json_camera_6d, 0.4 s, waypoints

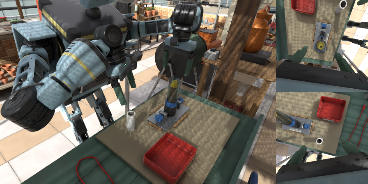R -35 3 657, 28 86 43, -26 50 -82, 110. L 157 -97 743, -5 84 53, -74 -39 55, 94. Base. Camera 566, 4 -84 -53
{"right": {"position": [-0.035, 0.003, 0.657], "rotation": [0.924, -0.121, -0.363, -0.258, 0.504, -0.824], "gripper": 0.110}, "left": {"position": [0.157, -0.097, 0.743], "rotation": [-0.674, 0.368, -0.640, -0.737, -0.389, 0.553], "gripper": 0.094}, "base": [0.000, 0.000, 0.000]}

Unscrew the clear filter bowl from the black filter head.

{"right": {"position": [-0.035, 0.003, 0.657], "rotation": [0.924, -0.122, -0.363, -0.258, 0.504, -0.824], "gripper": 0.110}, "left": {"position": [0.156, -0.016, 0.791], "rotation": [-0.674, 0.374, -0.637, -0.738, -0.383, 0.556], "gripper": 0.076}, "base": [0.000, 0.000, 0.000]}
